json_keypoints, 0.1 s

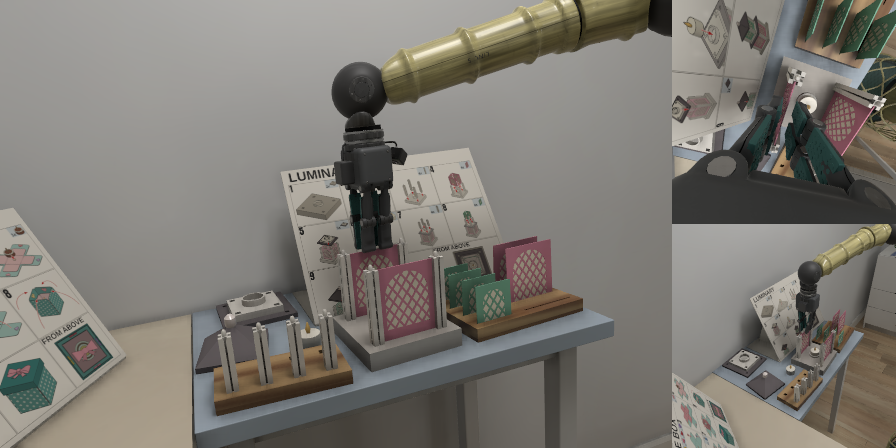R 702 62 156, 0 0 -100, -100 0 0, 16. Camera 30 365 335, 92 -33 -20, -36 -93 -10
{"arm": {"points": [702.0, 62.1, 276.2, 720.1, 62.1, 156.2, 684.1, 62.1, 156.2]}}

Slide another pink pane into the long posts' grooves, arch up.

{"arm": {"points": [699.7, 44.8, 298.0, 719.8, 44.8, 178.0, 679.7, 44.8, 178.0]}}
